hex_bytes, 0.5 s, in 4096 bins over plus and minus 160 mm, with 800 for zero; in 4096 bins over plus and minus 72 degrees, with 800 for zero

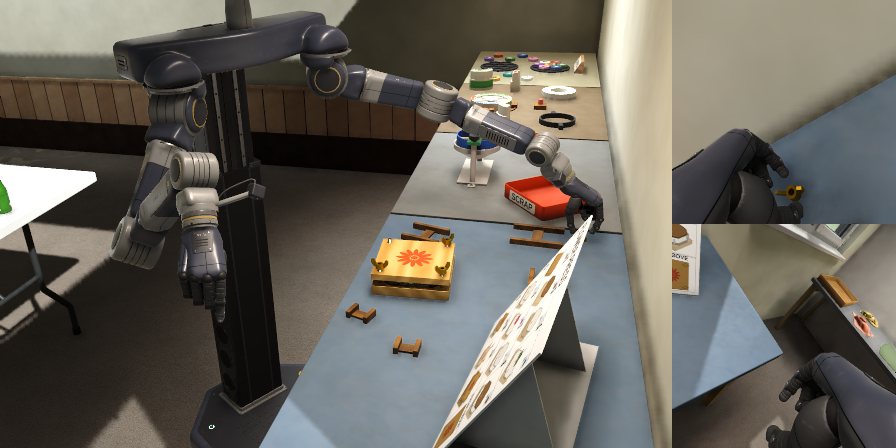R -227 609 954, 0 100 0, 18 0 -98, 17, tips 14 25 124, 15 70 126, 7 44 74, -10 40 66, -22 39 60. L 590 771 1506, 0 100 -1, -99 1 15, 17, tips 15 -24 124, 15 -70 125, 6 -43 74, -10 -40 66, -21 -39 60. Base. Camera 1658, -2 44 90, 100 5 0

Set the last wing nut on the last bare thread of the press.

800800800800800800D288008008008008008008008008008008008008008008007B27D98E87F47F7803D26800800800800800800800800800800800800800800800800800800
